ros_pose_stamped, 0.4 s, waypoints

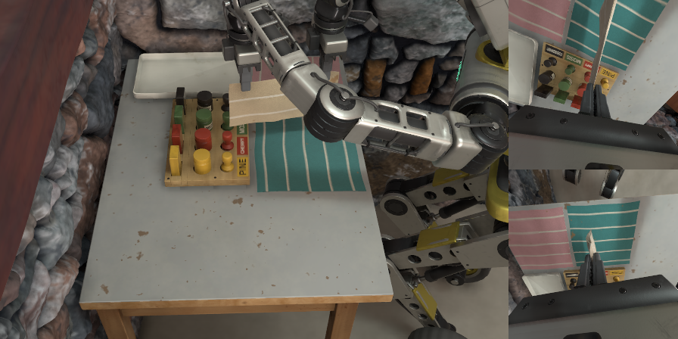R 388 94 214, 0 1 -100, -54 84 0, 2. L 539 192 213, 0 0 -100, -54 84 0, 2. Base. Camera 155 1093 1004, 25 -63 -74, -93 -37 0
right_pose: {position: {x: 0.3882, y: 0.0941, z: 0.2139}, orientation: {x: -0.281, y: 0.960, z: 0.002, w: 0.000}}
right_gripper: {position: 0.0023}
left_pose: {position: {x: 0.5388, y: 0.1918, z: 0.2133}, orientation: {x: -0.283, y: 0.959, z: -0.001, w: 0.000}}
left_gripper: {position: 0.0025}
base: {forward: 0.0000, left: 0.0000, turn_left: 0.000}

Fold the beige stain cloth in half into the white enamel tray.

right_pose: {position: {x: 0.3878, y: 0.0942, z: 0.2140}, orientation: {x: -0.285, y: 0.959, z: 0.001, w: 0.000}}
right_gripper: {position: 0.0000}
left_pose: {position: {x: 0.5389, y: 0.1926, z: 0.2134}, orientation: {x: -0.283, y: 0.959, z: -0.002, w: 0.001}}
left_gripper: {position: 0.0047}
base: {forward: 0.0000, left: 0.0000, turn_left: -0.150}
